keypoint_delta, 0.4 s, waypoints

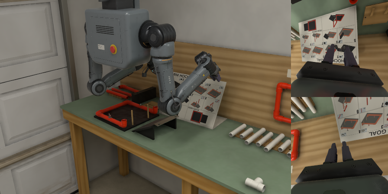R 393 556 1717, 50 70 51, -71 0 70, 20. L 97 617 1917, 52 82 22, -38 0 92, 33. Base. Camera 873, -1 36 93, 100 4 0

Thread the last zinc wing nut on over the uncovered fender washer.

R500492500500500500500500500 L500493500502499495499499503 B500500500
